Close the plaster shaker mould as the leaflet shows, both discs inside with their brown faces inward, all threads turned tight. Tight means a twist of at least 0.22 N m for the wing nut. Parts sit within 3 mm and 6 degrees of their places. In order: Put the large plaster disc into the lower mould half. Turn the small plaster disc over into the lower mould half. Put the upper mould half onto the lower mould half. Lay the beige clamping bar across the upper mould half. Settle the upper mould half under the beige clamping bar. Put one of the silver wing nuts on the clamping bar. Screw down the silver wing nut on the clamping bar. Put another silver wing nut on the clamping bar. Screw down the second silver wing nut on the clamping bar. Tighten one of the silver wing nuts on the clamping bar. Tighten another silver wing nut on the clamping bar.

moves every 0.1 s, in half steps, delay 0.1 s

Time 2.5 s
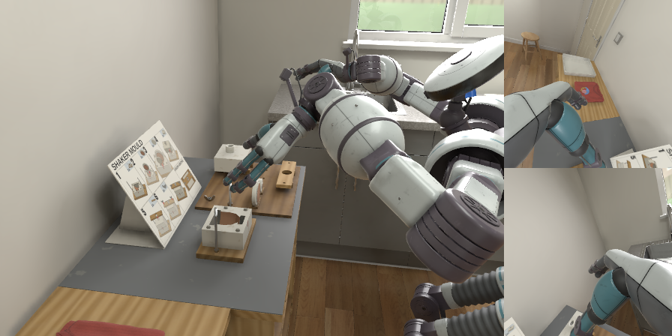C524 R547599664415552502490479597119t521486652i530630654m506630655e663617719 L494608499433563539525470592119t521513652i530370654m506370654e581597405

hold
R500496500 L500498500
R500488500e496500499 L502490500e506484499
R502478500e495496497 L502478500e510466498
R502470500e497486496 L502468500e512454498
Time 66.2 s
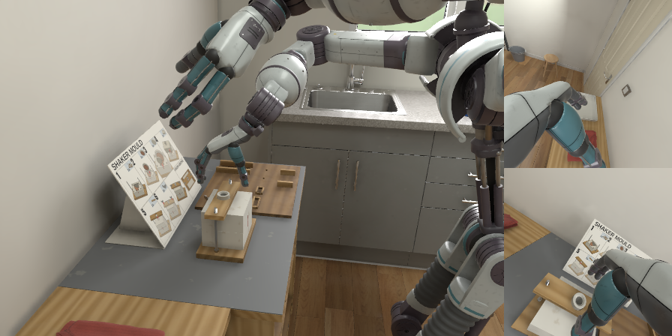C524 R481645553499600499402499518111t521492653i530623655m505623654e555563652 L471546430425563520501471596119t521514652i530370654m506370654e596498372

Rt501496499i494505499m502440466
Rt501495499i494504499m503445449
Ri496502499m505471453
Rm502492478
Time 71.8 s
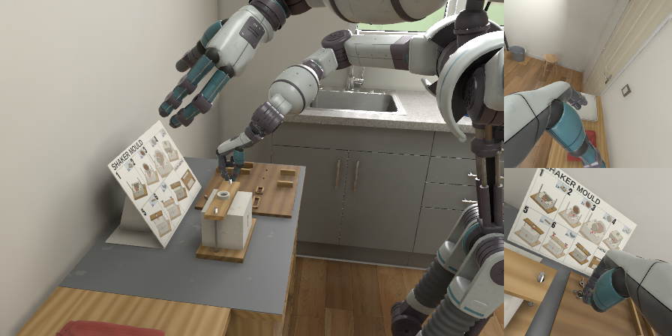C524 R484664601497600501406497534000t520550652i526566654m509555580e582570676 L471545431425563520501471596119t521514652i530370654m506370654e597498372

R504410422504500506500
R506422424504500506500
R505438432504502506500
R506470452502502504500
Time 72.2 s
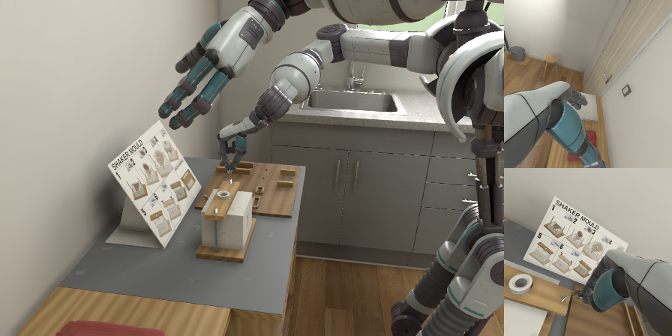C524 R485646586491600503407491534000t520550652i526566654m509556579e575564672 L471546430425563520500471596119t521514652i530370654m506370654e596498373

R502496474
R501506492
R498504498
R500504500
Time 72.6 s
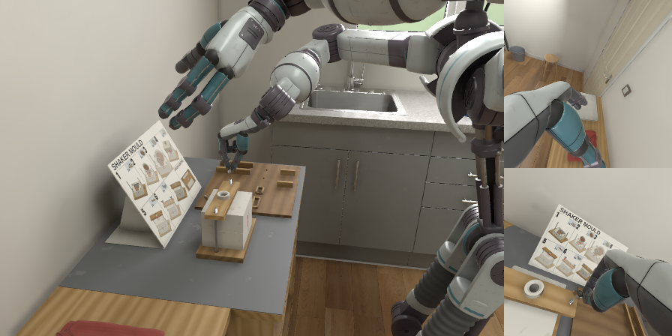C524 R486644581490599504407490535000t520550652i526566654m509556579e571564668 L471546431425563520501471596119t521514652i530370654m506370654e596498372

Rt509536482i507465481
hold
hold
hold
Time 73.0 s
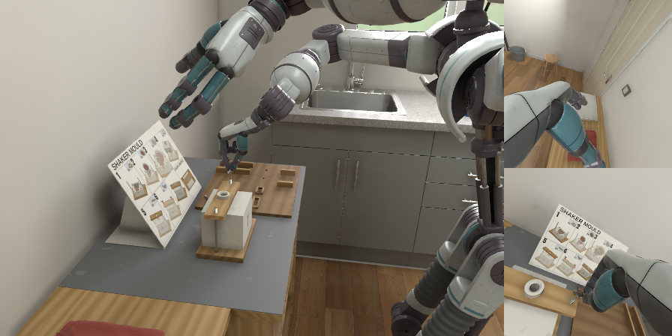C524 R486645581490599504407490535000t520550652i525567654m509556579e571564668 L471546430425563520501471596119t521514652i530370654m506370654e596498372

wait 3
R500504500
R500508500
R500510498500500502500
R500510498
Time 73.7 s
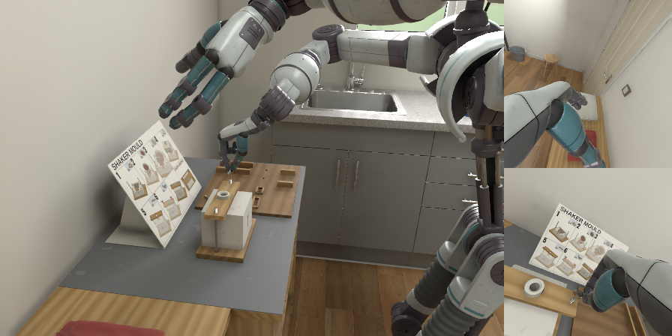C524 R486646581491599504407490535000t520550652i525567654m509556579e571564668 L471546430425563520501471596119t521514652i530370654m506370654e596498372

R500510500
R498510500
R500510500
R500510500
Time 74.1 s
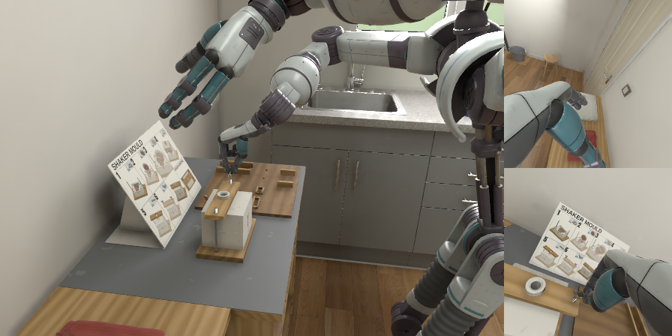C524 R485648580490599504407489535000t520550652i525567654m509556579e571566668 L471546431425563520501471596119t521514652i530370654m506370654e596498372

R500508500
R500506500
R500504500
R500504500
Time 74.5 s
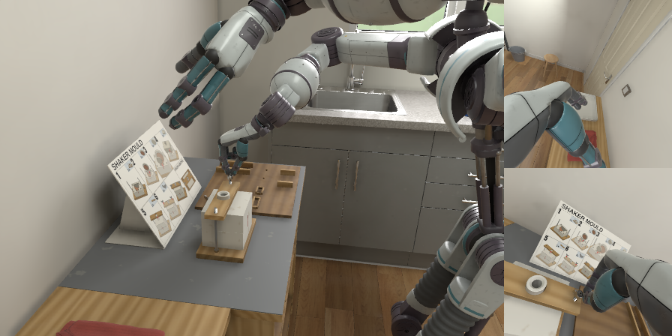C524 R485649580490599504407489535000t520550652i525567654m509556579e570567668 L471546431425563520501471596119t521514652i530370654m506370654e596498372

R500504500t510536482
R500504502
hold
R500502500
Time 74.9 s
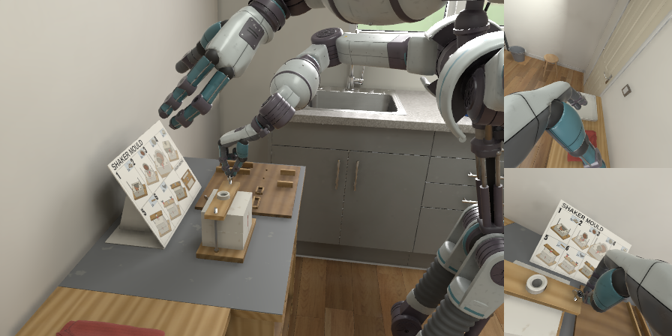C524 R485650580490599504407489535000t521550652i525567654m509556579e570567668 L471546430425563520501471596119t521514652i530370654m506370654e596498372

R500506500
R500508500
R500510500
R500508500
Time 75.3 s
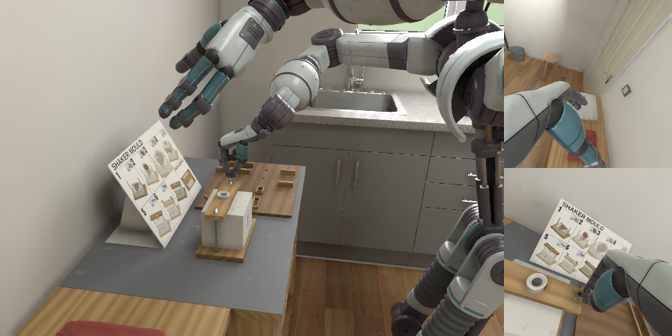C524 R485651580490599504407489535000t521550652i525567654m509556579e570568667 L471546431425563520501471596119t521514652i530370654m506370654e596498372

R500506500
hold
hold
hold
